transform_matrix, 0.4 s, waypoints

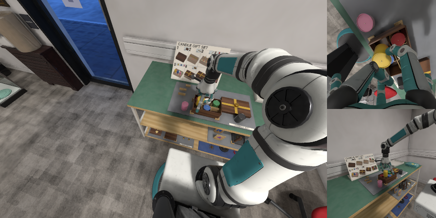R 510 93 152, 0 -1 -100, 15 -99 1, 101, tips 0 28 106, 28 -10 147, 69 95 129, -18 23 147, -112 -36 129. Base. Camera 10 207 697, 54 15 -83, 27 -96 0
matrix: 0.988 0.153 0.002 0.510 0.153 -0.988 -0.006 0.093 0.001 0.006 -1.000 0.152; gripper: 0.101; thumb: 0.000 0.028 0.106; index: 0.028 -0.010 0.147; middle: 0.069 0.095 0.129; ring: -0.018 0.023 0.147; little: -0.112 -0.036 0.129
base: 0.000 0.000 0.000

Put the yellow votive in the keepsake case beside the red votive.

matrix: 0.988 0.152 -0.031 0.510 0.153 -0.988 0.036 0.093 -0.026 -0.040 -0.999 0.133; gripper: 0.086; index: 0.018 -0.004 0.143; ring: -0.008 0.014 0.142; little: -0.111 -0.036 0.129
